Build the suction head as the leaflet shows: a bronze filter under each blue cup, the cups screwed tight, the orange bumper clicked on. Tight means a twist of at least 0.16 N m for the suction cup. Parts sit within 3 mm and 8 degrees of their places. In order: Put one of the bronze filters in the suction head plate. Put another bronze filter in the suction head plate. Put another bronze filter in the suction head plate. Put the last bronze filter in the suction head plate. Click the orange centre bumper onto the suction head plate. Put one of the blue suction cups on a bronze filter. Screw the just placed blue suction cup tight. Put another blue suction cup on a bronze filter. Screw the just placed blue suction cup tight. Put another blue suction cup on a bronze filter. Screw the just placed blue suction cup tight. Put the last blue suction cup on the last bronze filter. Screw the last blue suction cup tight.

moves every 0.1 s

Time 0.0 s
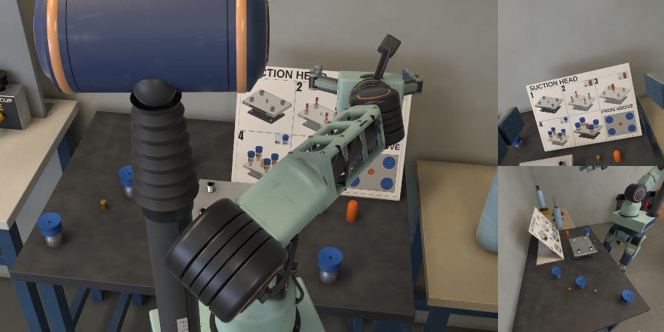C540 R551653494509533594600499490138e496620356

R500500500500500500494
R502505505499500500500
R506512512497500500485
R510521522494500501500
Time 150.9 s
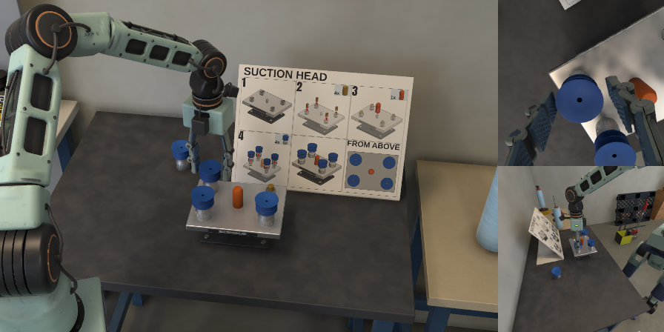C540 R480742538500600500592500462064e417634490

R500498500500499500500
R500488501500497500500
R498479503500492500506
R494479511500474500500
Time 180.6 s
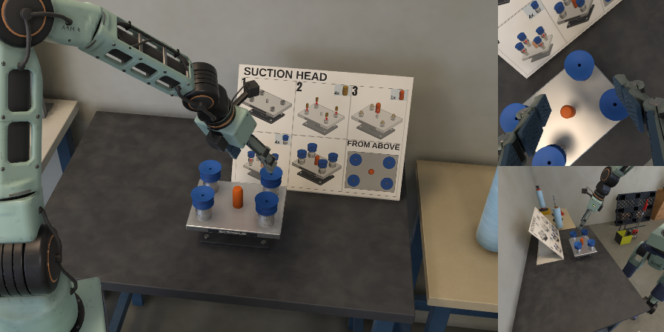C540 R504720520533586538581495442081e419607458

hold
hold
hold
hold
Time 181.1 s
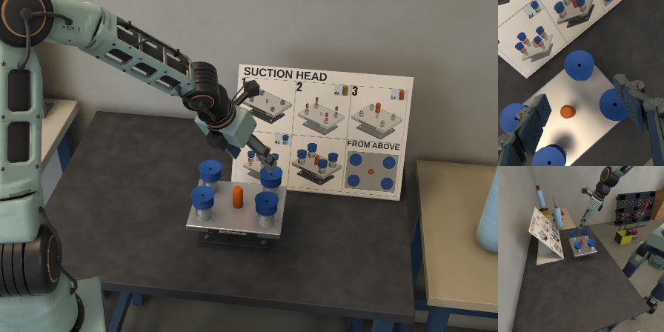C540 R504720520533587538581495442081e419607459

done
